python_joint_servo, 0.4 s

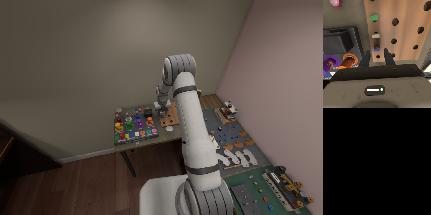R joints -7 50 95 0 35 0, 627 66 787, -1 0 -100, 12 -99 0, 39. Torso joints 496. Base. Camera 4 141 1528, 68 -8 -73, -11 -99 0
arm.servo_j([-0.116, 0.875, 1.663, -0.004, 0.610, 0.000])
arm.gripper.move(0.039)
torso.move(0.496)
base.move(0.000, 0.000, 0.000)

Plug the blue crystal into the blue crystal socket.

arm.servo_j([-0.116, 0.887, 1.660, -0.005, 0.598, -0.001])
